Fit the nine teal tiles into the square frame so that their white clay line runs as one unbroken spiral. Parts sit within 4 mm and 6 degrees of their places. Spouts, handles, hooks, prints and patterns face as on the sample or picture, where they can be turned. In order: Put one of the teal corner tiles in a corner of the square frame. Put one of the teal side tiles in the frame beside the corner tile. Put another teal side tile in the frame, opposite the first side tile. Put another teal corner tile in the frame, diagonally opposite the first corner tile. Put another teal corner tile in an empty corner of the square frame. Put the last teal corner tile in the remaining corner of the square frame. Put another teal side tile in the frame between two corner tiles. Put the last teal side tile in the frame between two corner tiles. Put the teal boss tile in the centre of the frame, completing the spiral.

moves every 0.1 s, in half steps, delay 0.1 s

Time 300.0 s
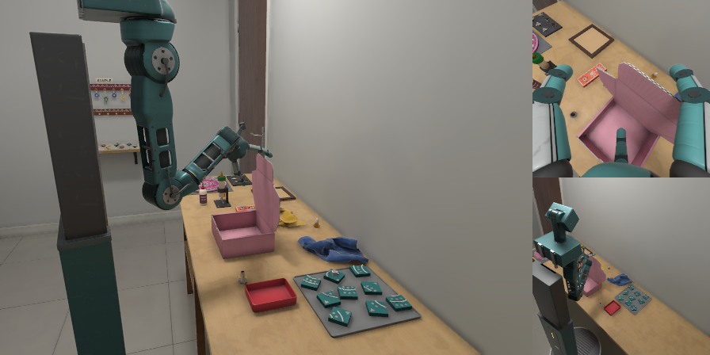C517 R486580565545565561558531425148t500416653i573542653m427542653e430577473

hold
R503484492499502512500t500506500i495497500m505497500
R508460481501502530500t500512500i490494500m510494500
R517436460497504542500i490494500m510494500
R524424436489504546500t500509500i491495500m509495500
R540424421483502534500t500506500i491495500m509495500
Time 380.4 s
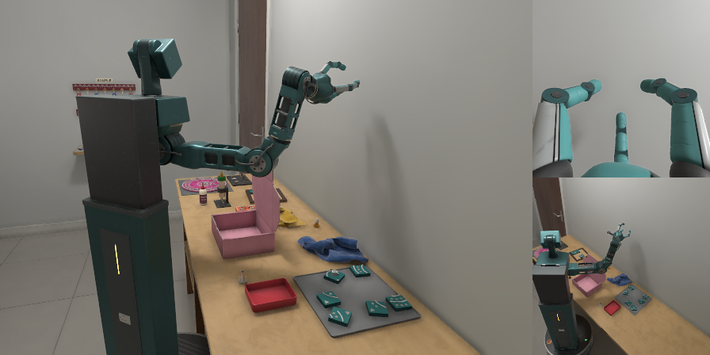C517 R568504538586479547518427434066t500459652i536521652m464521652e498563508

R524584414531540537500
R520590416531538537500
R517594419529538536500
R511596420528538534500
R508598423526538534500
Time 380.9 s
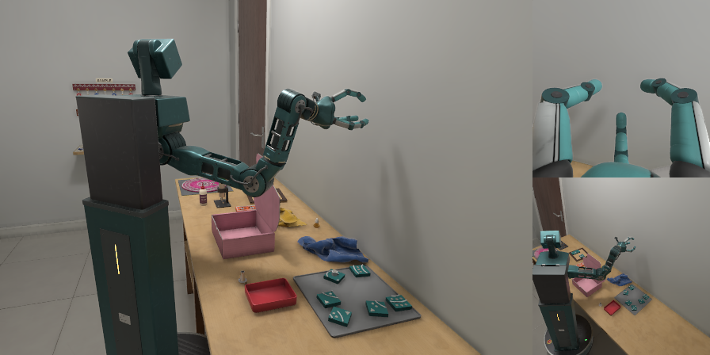C517 R574528514599503511511454412066t500459652i536521652m464521652e495577503

R504602426524538533500
R499604430522538533500
R495606431521538531500
R491606432519536532500
R486608433517536533500
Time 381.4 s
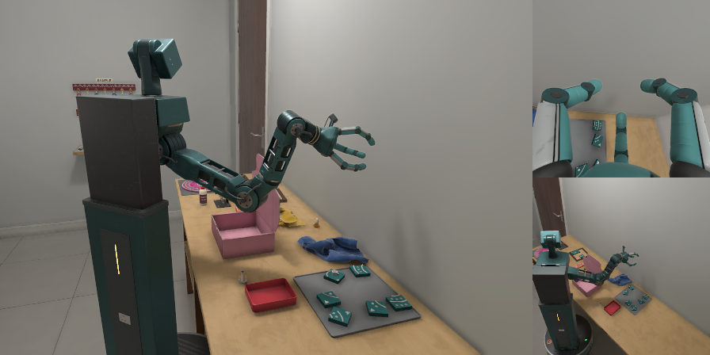C517 R574557494592533481489474404066t500459652i536521652m464521652e490590501

R482610434515538531500
R478610437514536529500
R475610440512536530500
R471610442510534530500
R467612443510534528500
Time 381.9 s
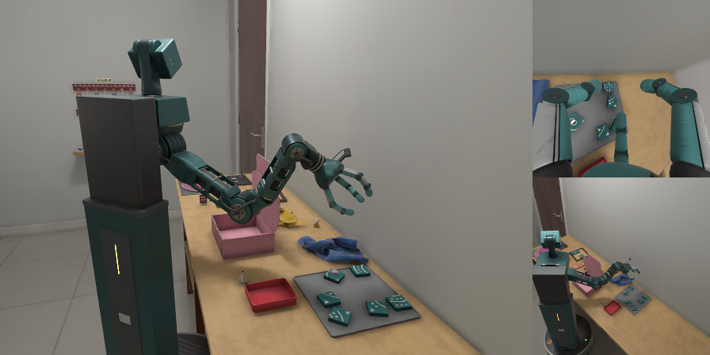C517 R568587476569560460464481409066t500459652i536521652m464521652e485599501

R466610443509534526500
R466610443509534525500
R463610442506534523500
R463604448505530519500
R475566470503520512500
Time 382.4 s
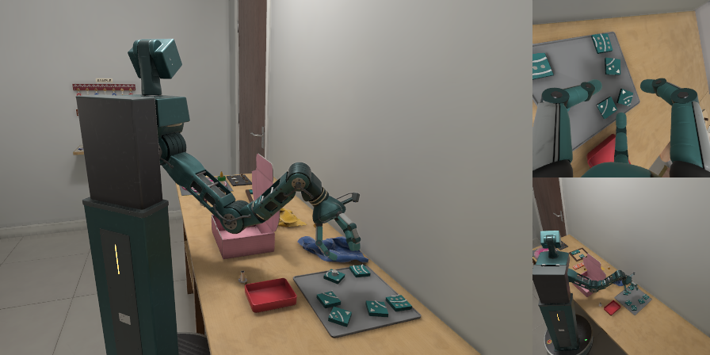C517 R558617461539577449443477422066t500459652i536521652m464521652e479608501

R490524488
hold
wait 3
R501498502
hold
R500498500
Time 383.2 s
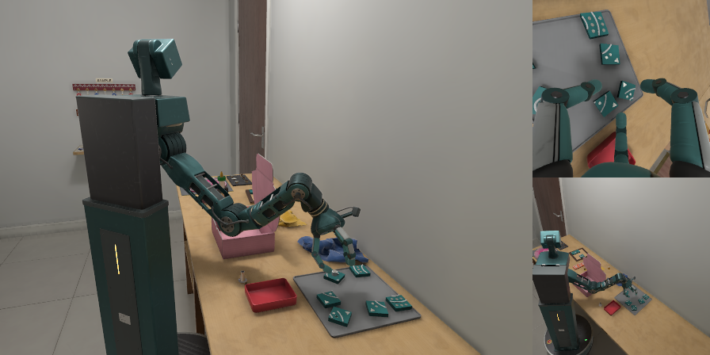C517 R555623458534578447439476425066t500459652i536521652m464521652e477610501

hold
hold
hold
R486534485500510506500
R471568471501518512500
R469572469501518512500
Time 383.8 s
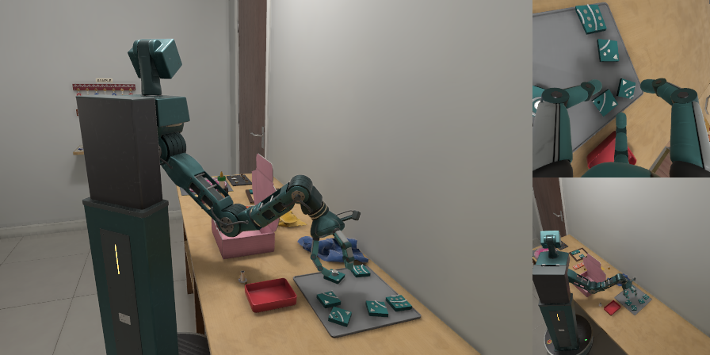C517 R553627456529579446436474428066t500459652i536521652m464521652e477611501

R475552476500514508500
R486530487
R495518497501502502500
hold
hold
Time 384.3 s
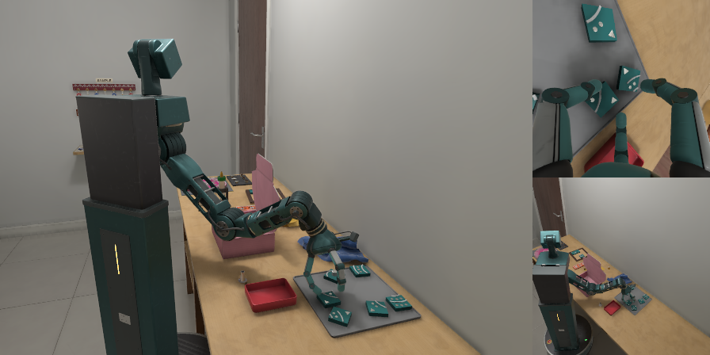C517 R549638452520581445432471433066t500459652i536521652m464521652e474614501

hold
R500512500
R498526501
R498532501
R500530500
R500522500
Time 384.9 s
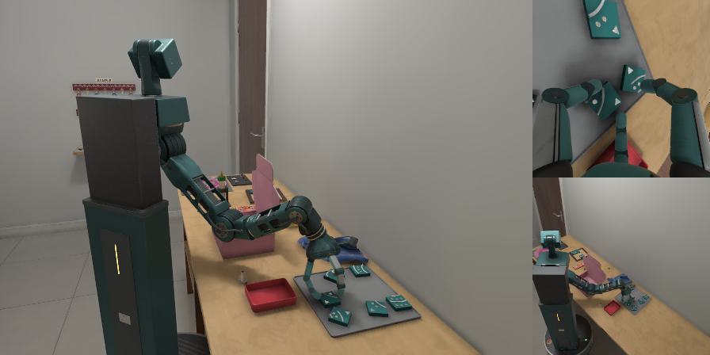C517 R549642452520581445432471433066t500459652i536521652m464521652e473616502

R500512500
hold
hold
Rt500503500i498499500m502499500
Rt500508500i493496500m507496500
Rt500502500i499499500m501499500
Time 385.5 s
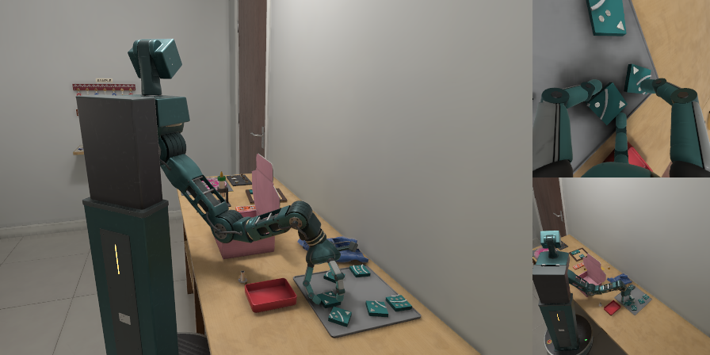C517 R549645452520581445432471433066t500459652i536521652m464520652e472617502

Rt500505499i493496499m507496499
Rt500510497i487492496m514492495
Rt500517494i479488492m522487491
Rt500516495m520489492
R500488500t500518494i489494495m521488492
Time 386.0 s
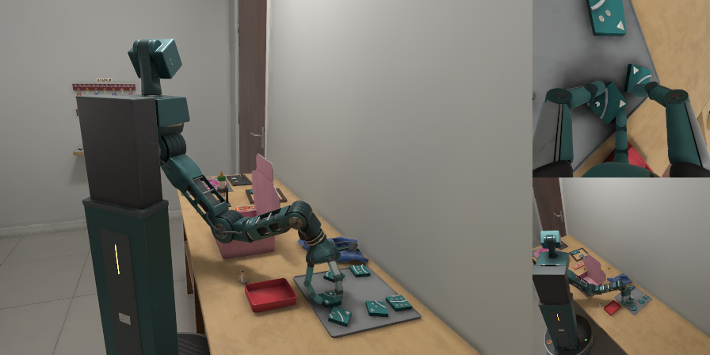C517 R549645452520581445432471433047t500464652i521512649m470517652e472617502

R500476500t500518495i496498499
R500462500
R498458501i500500501
R498472501
hold
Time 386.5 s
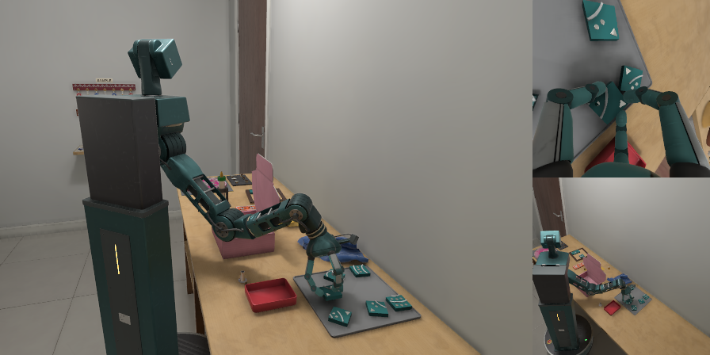C517 R549638452520581445432471433038t500465652i511507645m470517651e473615501

hold
R513466511504502501500
R525432522509506504500
R532402533512508505500
R532390539514508504500
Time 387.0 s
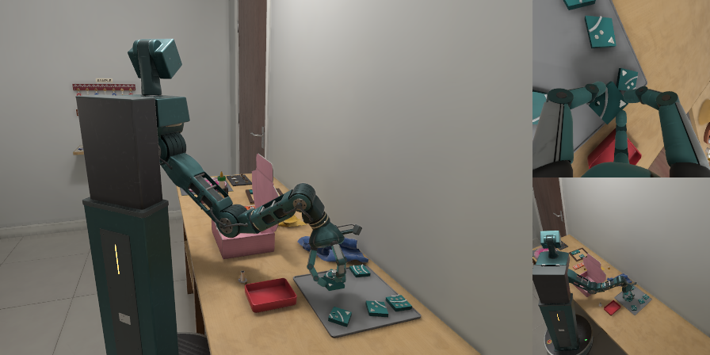C517 R551631454518583447431472433039t500465652i511507645m470517651e478609500

R533380543513510503500
R529378546513510501500
R528378548511510501500
R526380549510510499500
R525380553510510497500
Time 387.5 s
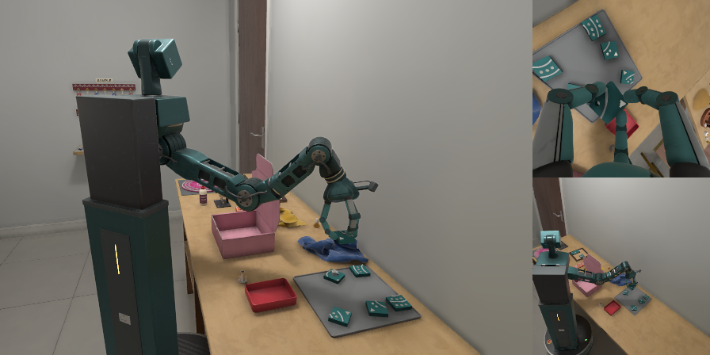C517 R559600465512589455426478436039t500465652i511507645m470517651e491586501

R524382556507512496500
R521382561503512495500
R516384564500512494500m520487493
R512388572495512491500
R509392576490514488500
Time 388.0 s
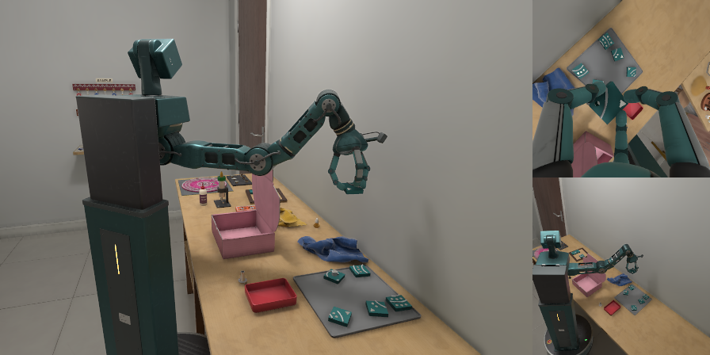C517 R565569481510590459419484444039t500465652i511507645m470517652e499559509

R505398586486516485500
R500404591481516483500
R492412598478516479500m520487492
R485418604477514477500
R477428610477510477500m520487492
